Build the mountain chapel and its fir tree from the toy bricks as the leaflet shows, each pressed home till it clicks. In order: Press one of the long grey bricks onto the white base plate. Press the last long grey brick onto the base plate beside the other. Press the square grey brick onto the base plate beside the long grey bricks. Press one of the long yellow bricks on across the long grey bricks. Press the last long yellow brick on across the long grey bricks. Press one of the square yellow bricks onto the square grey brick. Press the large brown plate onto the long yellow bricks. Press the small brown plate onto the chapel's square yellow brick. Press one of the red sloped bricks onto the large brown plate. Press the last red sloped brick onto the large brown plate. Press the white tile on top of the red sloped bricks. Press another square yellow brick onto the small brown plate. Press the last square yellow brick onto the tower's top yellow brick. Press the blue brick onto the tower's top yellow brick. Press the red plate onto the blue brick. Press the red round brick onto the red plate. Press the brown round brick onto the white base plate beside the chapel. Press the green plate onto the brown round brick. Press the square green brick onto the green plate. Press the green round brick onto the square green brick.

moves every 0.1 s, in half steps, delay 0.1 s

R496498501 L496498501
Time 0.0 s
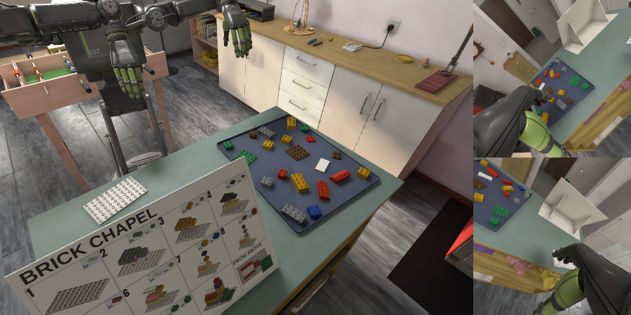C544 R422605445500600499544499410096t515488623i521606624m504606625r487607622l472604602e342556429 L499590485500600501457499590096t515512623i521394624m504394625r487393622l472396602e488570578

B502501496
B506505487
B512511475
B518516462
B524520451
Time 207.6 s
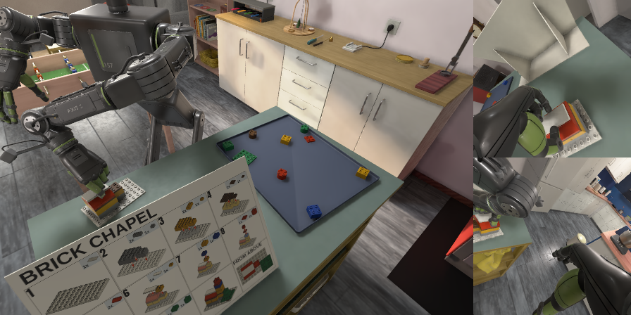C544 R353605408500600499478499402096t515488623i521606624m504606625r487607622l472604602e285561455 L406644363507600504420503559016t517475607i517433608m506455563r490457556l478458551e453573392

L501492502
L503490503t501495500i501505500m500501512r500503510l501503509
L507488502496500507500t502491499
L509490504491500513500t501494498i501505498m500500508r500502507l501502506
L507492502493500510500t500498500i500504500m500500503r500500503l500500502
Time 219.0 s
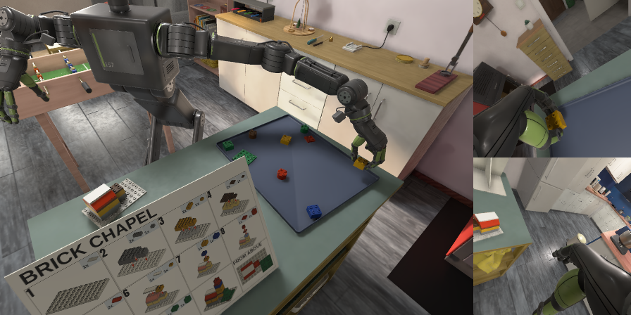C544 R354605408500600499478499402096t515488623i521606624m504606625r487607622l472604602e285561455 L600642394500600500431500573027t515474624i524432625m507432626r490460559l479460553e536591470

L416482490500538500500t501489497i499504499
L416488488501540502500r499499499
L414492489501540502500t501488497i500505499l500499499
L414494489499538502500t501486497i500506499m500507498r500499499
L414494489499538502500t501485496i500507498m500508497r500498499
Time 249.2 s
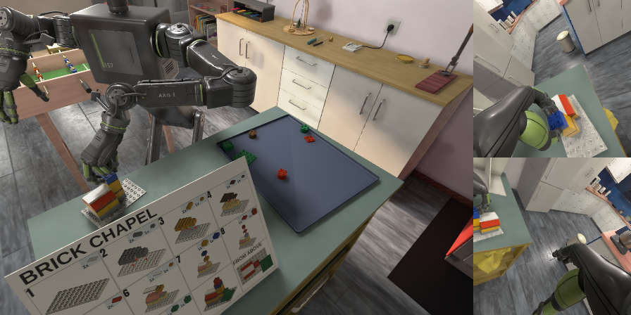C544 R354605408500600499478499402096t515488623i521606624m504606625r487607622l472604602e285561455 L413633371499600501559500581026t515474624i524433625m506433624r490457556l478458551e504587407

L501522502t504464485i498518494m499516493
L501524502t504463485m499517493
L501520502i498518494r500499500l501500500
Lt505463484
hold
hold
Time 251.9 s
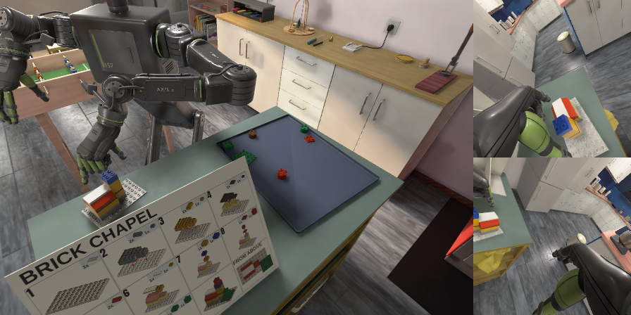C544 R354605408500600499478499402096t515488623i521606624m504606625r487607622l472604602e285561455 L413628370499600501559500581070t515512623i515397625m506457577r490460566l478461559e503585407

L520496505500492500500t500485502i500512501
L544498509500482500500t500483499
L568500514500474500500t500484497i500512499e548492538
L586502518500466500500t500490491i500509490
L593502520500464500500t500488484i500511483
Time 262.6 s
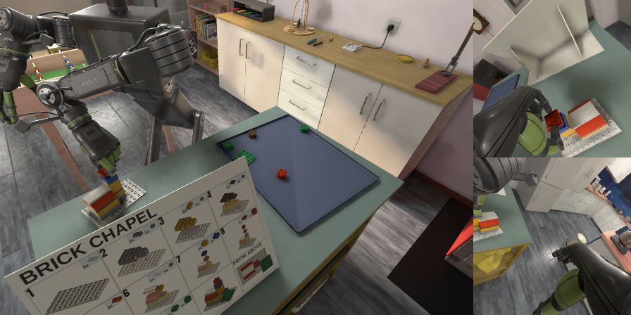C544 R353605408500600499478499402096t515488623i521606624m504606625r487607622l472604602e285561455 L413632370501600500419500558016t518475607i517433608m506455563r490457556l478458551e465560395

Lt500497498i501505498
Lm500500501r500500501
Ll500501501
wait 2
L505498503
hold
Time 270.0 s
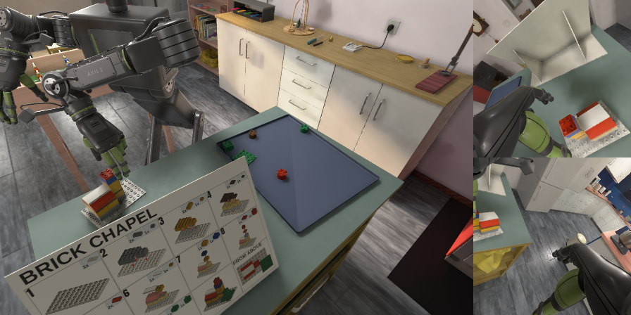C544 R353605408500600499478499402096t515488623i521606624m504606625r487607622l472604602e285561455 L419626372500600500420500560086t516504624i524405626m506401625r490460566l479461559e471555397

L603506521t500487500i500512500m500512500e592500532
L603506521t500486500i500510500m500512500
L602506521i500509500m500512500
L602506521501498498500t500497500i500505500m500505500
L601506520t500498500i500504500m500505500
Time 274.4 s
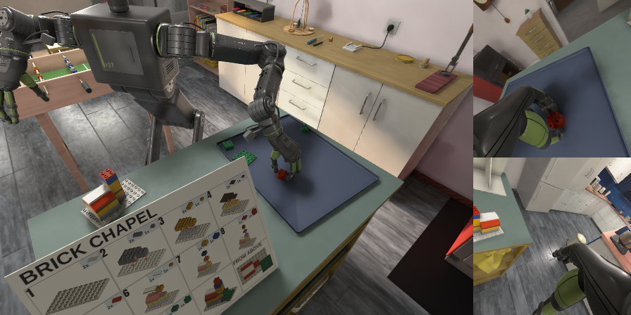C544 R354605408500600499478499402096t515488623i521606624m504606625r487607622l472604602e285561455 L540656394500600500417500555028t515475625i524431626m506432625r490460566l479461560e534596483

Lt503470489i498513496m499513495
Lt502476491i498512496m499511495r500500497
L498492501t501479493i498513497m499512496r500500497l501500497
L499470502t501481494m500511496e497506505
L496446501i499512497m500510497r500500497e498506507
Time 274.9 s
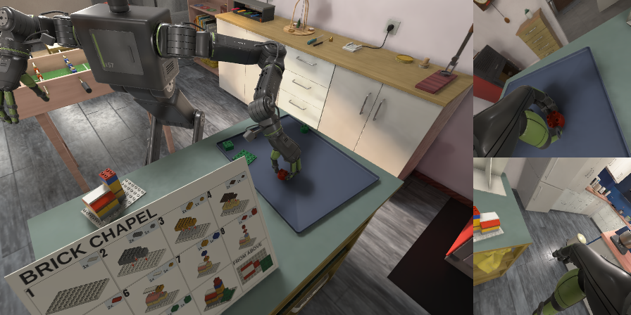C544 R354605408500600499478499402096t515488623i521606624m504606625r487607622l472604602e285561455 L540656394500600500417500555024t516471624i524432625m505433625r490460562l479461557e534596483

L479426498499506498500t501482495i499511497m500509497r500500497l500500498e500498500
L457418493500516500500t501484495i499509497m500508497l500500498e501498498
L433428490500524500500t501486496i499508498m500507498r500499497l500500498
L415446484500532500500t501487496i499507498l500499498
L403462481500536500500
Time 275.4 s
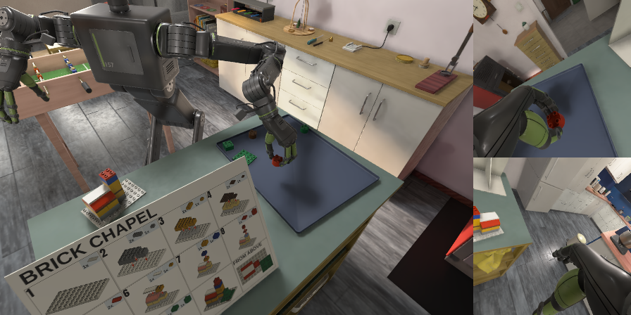C544 R354605408500600499478499402096t515488623i521606624m504606625r487607622l472604602e285561455 L532638392500600500423500564024t515472624i524432625m506433625r491460558l479461553e534596483

L399470480500536500500t501486496r499499499e506488463
L397476481500536500500t501484496i498508498l500499499e507486459
L398480483500538500500t501483495i498509498m500508497r499499499e503482449
L398482483500538500500t502482495r500498499e504476447
L400482482501536502500l500499500e502472441
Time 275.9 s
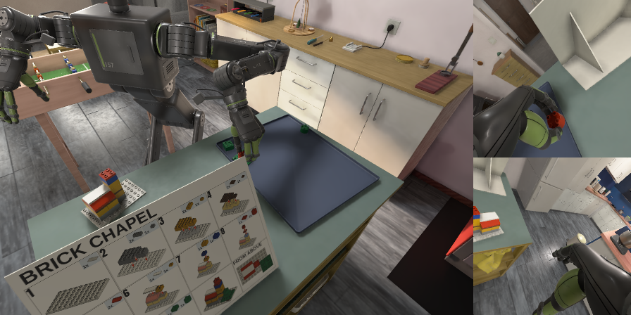C544 R354605408500600499478499402096t515488623i521606624m504606625r487607622l472604602e285561455 L505630387501600500449500586025t515472624i523432625m506433625r490458556l478459551e536591472

L400482482501536502500e499472436
L397482481500538500500
L398484483500538500500t501484495
L398484483500536500500
L400484482498536501500
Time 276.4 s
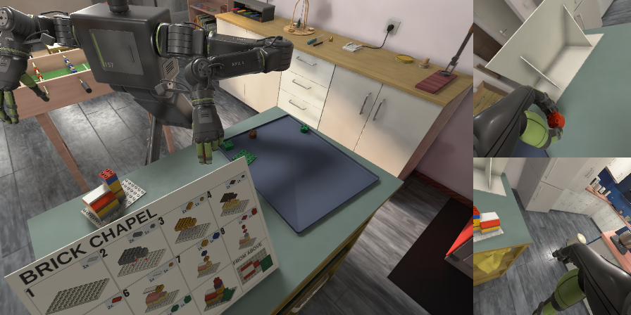C544 R354605408500600499478499402096t515488623i521606624m504606625r487607622l472604602e285561455 L477626382501600500483500599025t515472624i523432625m506433625r490457556l478458551e534582453

L400486482499536502500
L400486484501536502500
L400486484500538500500e456456425
L400486484498538501500
L400486484499536502500
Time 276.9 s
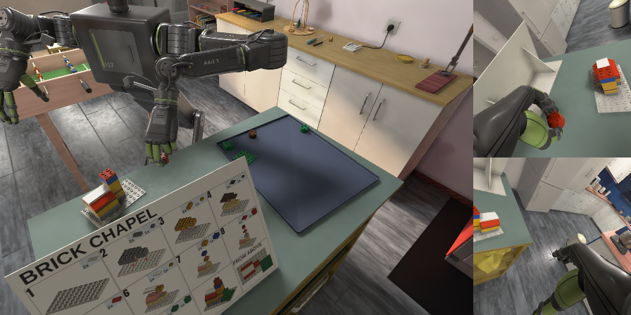C544 R354605408500600500478499402096t515488623i521606624m504606625r487607622l472604602e285561455 L449623377501600500518499598025t515472624i523432625m506433625r490457556l478458551e525570431

L402490484501536502500
L404494483500536500500
L408500484498534501500e439478444
L418506488498530501500
L443516491498520501500
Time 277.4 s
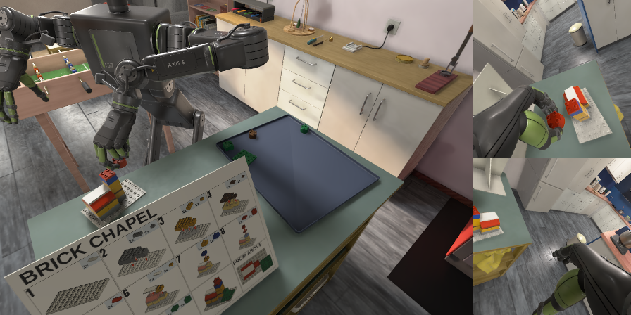C544 R354605408500600499478499402096t515488623i521606624m504606625r487607622l472604602e285561455 L423622372501600500550499587025t515472624i523432625m506433625r490457556l478458551e509563413

L470524496501512502500
L490516501
hold
L501498502498500501500
L501498502
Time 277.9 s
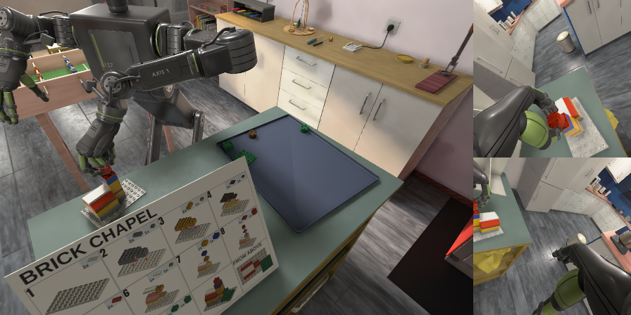C544 R354605408500600499478499402096t515488623i521606624m504606625r487607622l472604602e285561455 L414626371500600501559499581025t515472624i523432625m506433625r490457556l478458551e502563408

hold
hold
hold
L502498501
L503498503
Lt500484496
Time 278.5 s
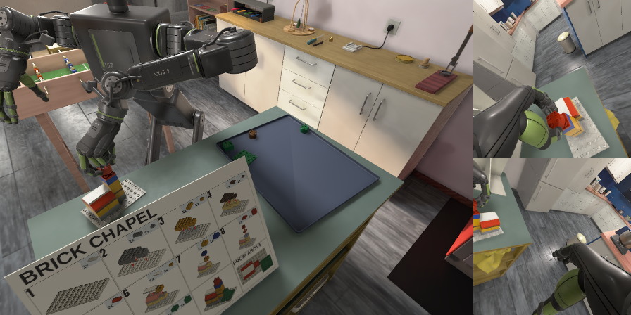C544 R354605408500600499478499402096t515488623i521606624m504606625r487607622l472604602e285561455 L414626371500600500559500581025t515472624i523432625m506433625r490457556l478458551e503564408

hold
hold
L501500502501502502500
L498504501501504504500
L498504501t501485496i499508498m501507497
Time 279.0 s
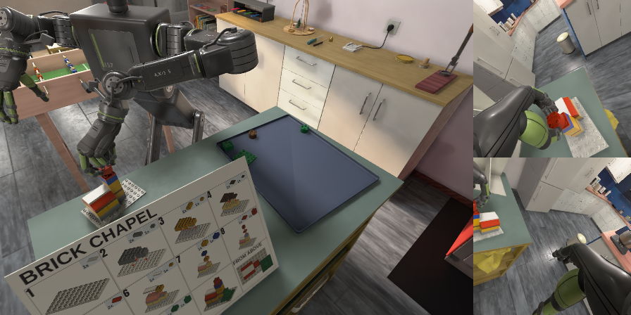C544 R354605408500600499478499402096t515488623i521606624m504606625r487607622l472604602e285561455 L414626371499600500560500580025t514472624i523433625m506433625r490457556l478458551e503564409

L501502502
L501504502t501486497m500506498
L501508502
hold
Li499507498
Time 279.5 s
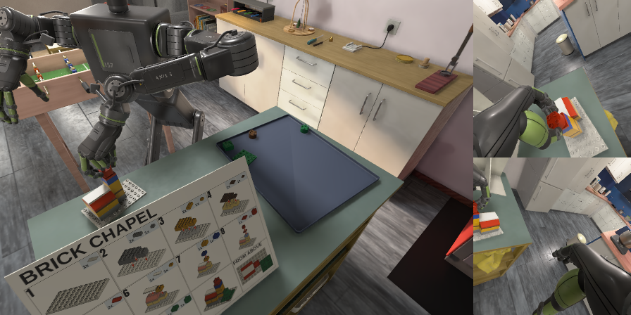C544 R354605408500600499478499402096t515488623i521606624m504606625r487607622l472604602e285561455 L414628371498600500561501580025t514473624i523433625m506433625r490457556l478458551e503565408

Lt501487496
hold
L501504504t501483496i499509498m500507498
L501510504t503472490i498514496m500513495r500501501l501500501
L501516504t505463484i498519493m500518492r500500501
L501520502t505463483
L501522502i497520493r499499499l500500499
L501520504t505463484
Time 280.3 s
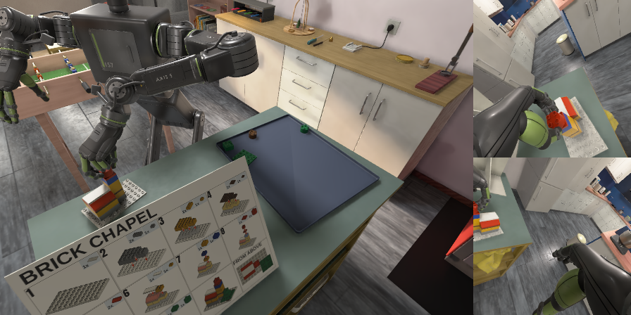C544 R354605408500600499478499402096t515488623i521606624m504606625r487607622l472604602e285561455 L414629371498600500561501580023t514472624i524434625m507434624r490457557l479458552e503566408

Lt505462483i497518494
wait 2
L501508504t502480494i498509498m499509497
L501498502t500501500i499500500m500501500
L501498502t500502500i499498500m500498500
L501494502t500504500i500496500m501496500
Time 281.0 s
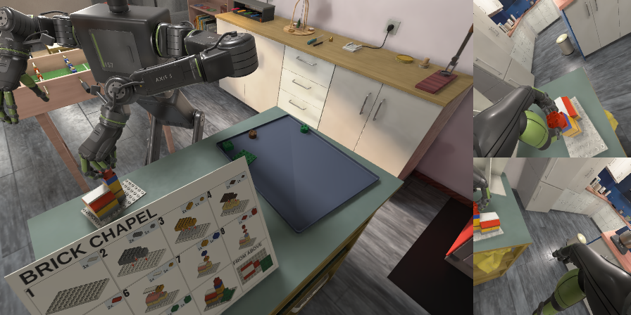C544 R354605408500600500478499402096t515488623i521606624m504606625r487607622l472604602e285561455 L414629371498600500561501580025t514473624i524433625m506433625r489457556l478458551e503566408

L501472504t500506500i500494500m500494500r500501502l500501501
L504450507500502500500t500504500i500497500m500496500r500500503e507474510
L530450525500506500500t501506500i500496500m500496500r500502505l501502505e531480531
L558464544500508500500r500501503l501501504e561498554
L577482560500510500500r501503504
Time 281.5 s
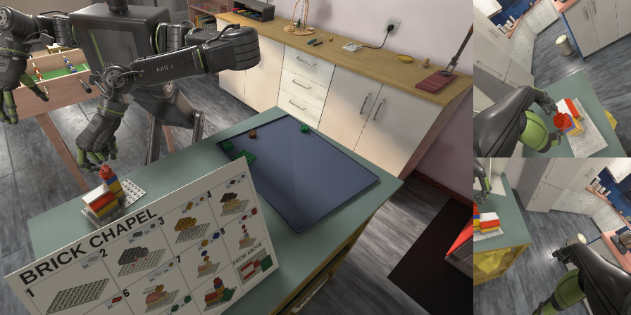C544 R354605408500600499478499402096t515488623i521606624m504606625r487607622l472604602e285560455 L416621372498600501562500578037t514479624i524427625m507427625r490457559l478460552e507562411

L582494564500512500500r501502504l500500502
L584504564499512498500m499499500
L584508562499512498500r500500502l500500502
L582510562500512500500r500500502
L582510564500512500500l500500502
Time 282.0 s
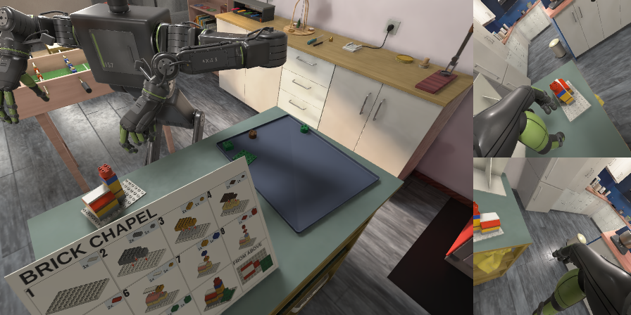C544 R354605408500600499478499402096t515488623i521606624m504606625r487607622l472604602e285561455 L439620389499600500570501571042t515482624i524425625m506425625r491460564l478460557e527572435

L584512564501512498500
L582512564501512498500l501501502
L582512564501512498500e504576626
L582514564501512498500e489576624
L582516562499514498500
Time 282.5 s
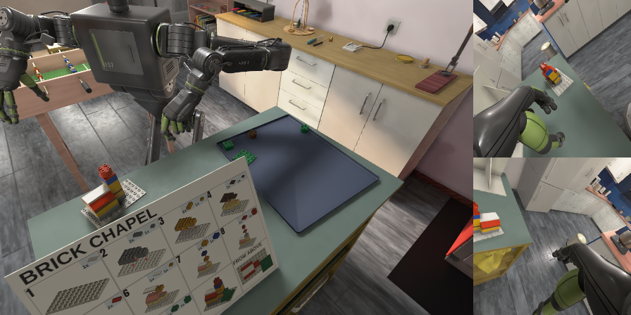C544 R354605408500600499478499402096t515488623i521606624m504606625r487607622l472604602e285561455 L462624406499600500578501563042t515482624i524425625m506425625r491460566l479461559e536591470

L584516562501512498500
L586516561501512498500
L586516561501512498500e458536588
L584516562501512498500e457532576
L584518562501512498500e460520565
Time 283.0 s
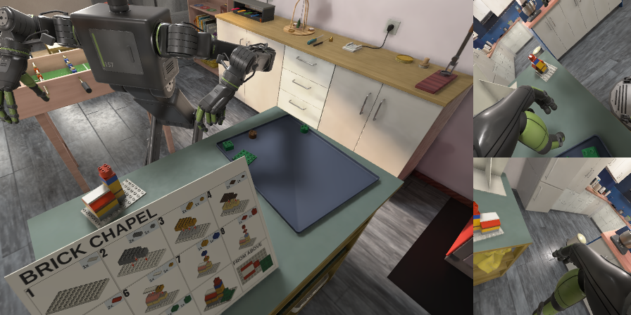C544 R354605408500600499478499402096t515488623i521606624m504606625r487607622l472604602e285561455 L485628423499600499585501553042t515482624i524425625m506425625r491460566l479461560e527605500

L584522562502512499500e464510556
L581524558502512499500
L572524550503510497500e482476540
L562526543503508497500e492450538
L554534539501508498500e501410539
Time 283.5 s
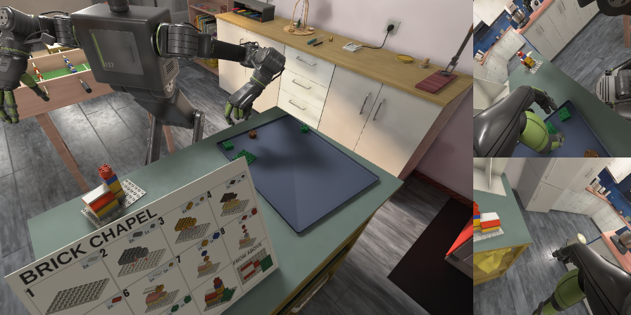C544 R354605408500600499478499402096t515488623i521606624m504606625r487607622l472604602e285561455 L506634439499600499590501544042t515482624i524425625m506425625r491460566l479461560e517607516

L550548536501506498500e504402530
L542556530501506498500e506430513
L523552516e506464500
L510538506e506478498
L502518501
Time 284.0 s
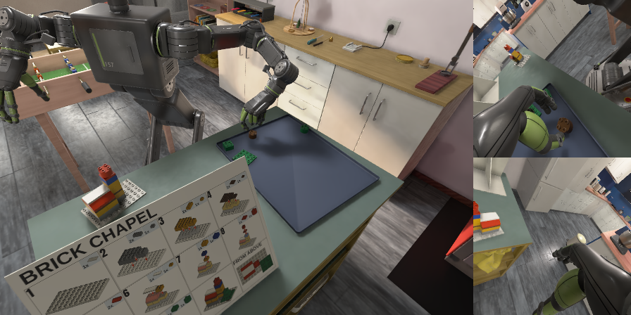C544 R354605408500600499478499402096t515488623i521606624m504606625r487607622l472604602e285561455 L518647447499600500592500539042t515482624i524425625m506425625r491460566l479461560e518588522

hold
hold
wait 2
L498498499
L497498497
L496498495
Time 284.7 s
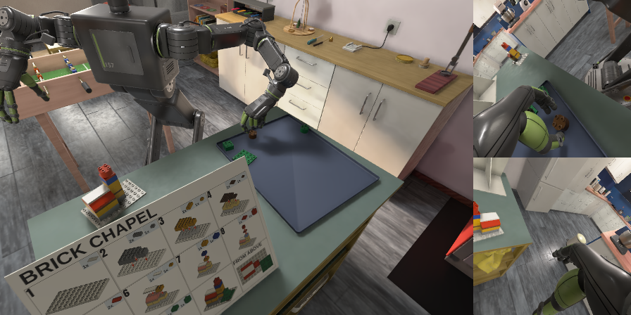C544 R354605408500600499478499402096t515488623i521606624m504606625r487607622l472604602e285561455 L519650447500600500592500539042t515482624i524425625m506425625r491460566l479461560e519587521

hold
hold
hold
L496508499
L496520499e505492495
L498524499500502500500e507488494
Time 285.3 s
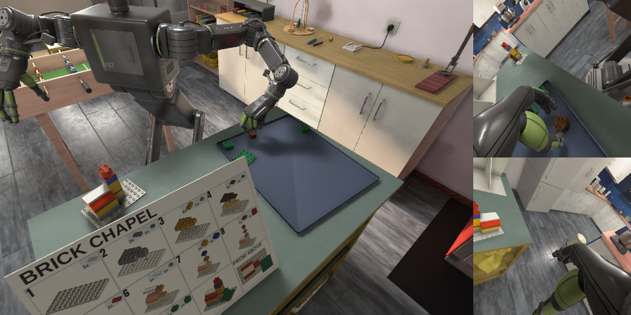C544 R354605408500600499478499402096t515488623i521606624m504606625r487607622l472604602e285561455 L519651447500600500592500539042t515482624i524425625m506425625r491460566l479461560e519587521

L498522499t500495500i500505500m500505500e508488492
L498514499t500497500i500501500m500501500r499499500e505486496
Lt501485498i499507499m500506499r499499498l500500498e503488497
Lt500496500i500504500m500504500r500499500l500499500
Lr500500501l500500501
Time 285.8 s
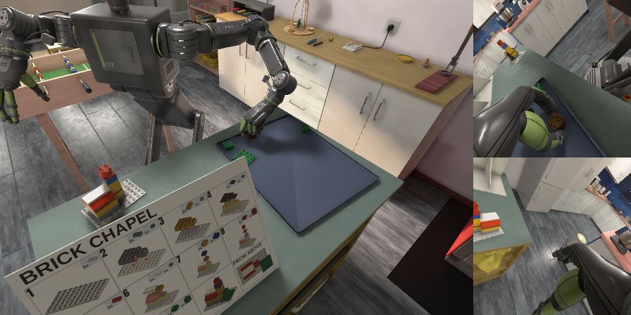C544 R354605408500600499478499402096t515488623i521606624m504606625r487607622l472604602e285561455 L518656447500600500593500538034t515477624i524428625m506427625r490460565l479461559e521584519

L498500499t499505501i500498501m500503501l500500501
Lm500504501
Lt501488498i499506499m500505499r500500499l500500499
Lt503472491i499516496m500511495r500500497l501500497
L498494501t503467488i498518495m500513494e501488502
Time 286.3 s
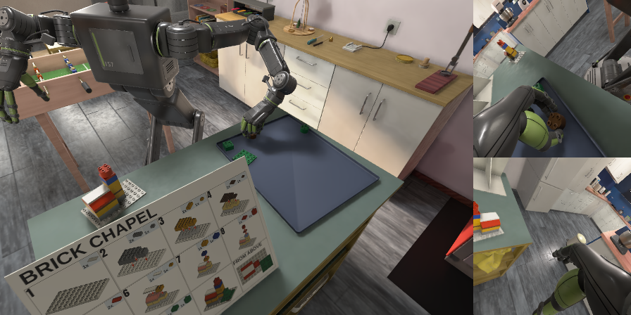C544 R354605408500600499478499402096t515488623i521606624m504606625r487607622l472604602e285561455 L518656447500600500593500538029t515476624i523430626m506434625r490460566l479461560e521584519

L498470501t502475491i499514496m500512495r500500497e502464501
Re500500500 L495448495499498498500t501480494i498513497m500511496r500500497l501500497e500454500
L473446470500488500500t501482495i499512497m500510497e501464498
L450456441500476500500t501482495i498511497m499509497r500500497
L437472422500470500500t501486497i499508498m499506498r500500497l500500498
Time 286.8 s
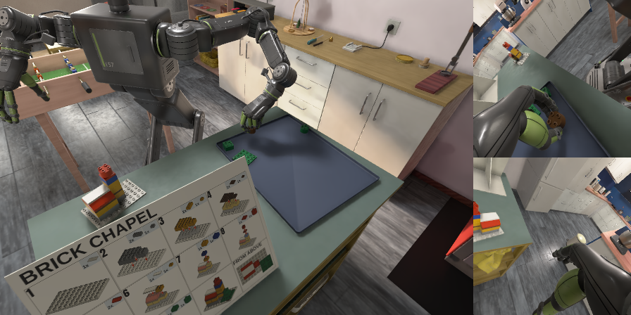C544 R354605408500600499478499402096t515488623i521606624m504606625r487607622l472604602e285561455 L516648444500600500591500541024t515472624i524433625m507434625r490460561l479461555e521576518

L431486416498466501500t501487497i499507498m500505498l500500498
L430494414498464501500m500506498r500499497l500500498
L430498414498464501500l500499498
L429500418498466501500t501487497m500505498
L431498424498468501500t501489497i499506499r499499499e532476412
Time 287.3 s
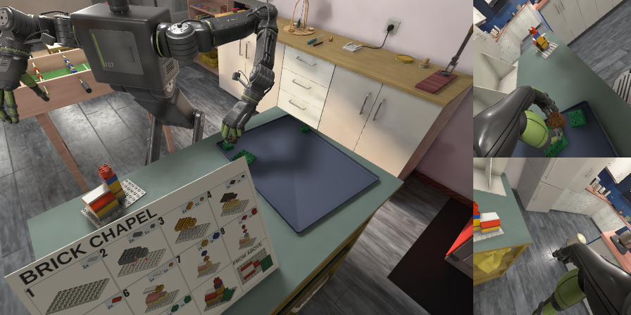C544 R354605408500600499478499402096t515488623i521606624m504606625r487607622l472604602e285561455 L498644422500600501574499568025t515473624i524433625m506434625r490460558l479461552e528571505

L434498429498470501500l500499499e527492410
L436500433498472501500r500499499e525510410
L434500435501470502500t501488497r500498499e522532407
L429498433501466502500e517550396
L424498428498464501500t502487497i499507498m500506498l500499500
